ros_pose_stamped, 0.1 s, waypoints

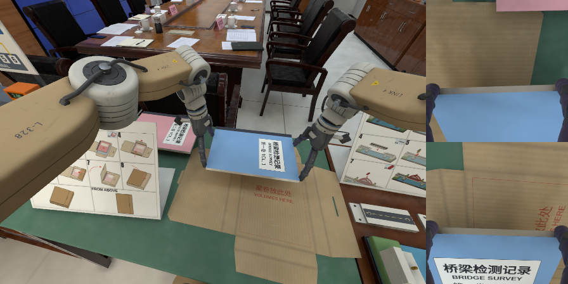R 538 -183 86, -1 16 -99, -100 -4 0, 126, tips 0 -75 145, 0 74 146. L 524 127 86, 0 -19 -98, 100 5 -1, 126, tips 0 75 146, 0 -74 147. Base. Head 13 46. Camera 104 16 566, 68 15 -72, 22 -98 0
right_pose: {position: {x: 0.5381, y: -0.1833, z: 0.0864}, orientation: {x: -0.719, y: 0.690, z: 0.060, w: 0.055}}
right_gripper: {position: 0.1261}
right_thumb: {thumb_x: 0.0000, thumb_y: -0.0746, thumb_z: 0.1454}
right_index: {index_x: 0.0000, index_y: 0.0739, index_z: 0.1465}
left_pose: {position: {x: 0.5241, y: 0.1274, z: 0.0858}, orientation: {x: 0.687, y: 0.720, z: -0.069, w: 0.068}}
left_gripper: {position: 0.1261}
left_thumb: {thumb_x: 0.0000, thumb_y: 0.0745, thumb_z: 0.1461}
left_index: {index_x: 0.0000, index_y: -0.0739, index_z: 0.1465}
base: {forward: 0.0000, left: 0.0000, turn_left: 0.000}
head: {pan: 0.219, tilt: 0.800}

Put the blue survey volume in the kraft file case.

right_pose: {position: {x: 0.5240, y: -0.2044, z: 0.0762}, orientation: {x: -0.797, y: 0.598, z: 0.070, w: 0.051}}
right_thumb: {thumb_x: 0.0000, thumb_y: -0.0746, thumb_z: 0.1464}
right_index: {index_x: 0.0000, index_y: 0.0733, index_z: 0.1464}
left_pose: {position: {x: 0.4332, y: 0.0855, z: 0.0782}, orientation: {x: 0.594, y: 0.797, z: -0.064, w: 0.083}}
left_thumb: {thumb_x: 0.0000, thumb_y: 0.0757, thumb_z: 0.1456}
left_index: {index_x: 0.0000, index_y: -0.0757, index_z: 0.1458}
base: {forward: 0.0000, left: -0.0005, turn_left: 0.000}
head: {pan: 0.201, tilt: 0.792}
